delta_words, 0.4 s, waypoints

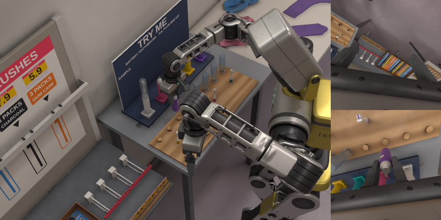R -72 1382 1185, -1 100 -1, -63 -1 -77, 27. L 6 1037 684, 0 100 0, -27 0 -96, 110. Base. Camera 1514, -6 77 63, 100 8 0

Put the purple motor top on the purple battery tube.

R right 43 up 16 away 87 ccw 43 close 3 L right 0 B500500500
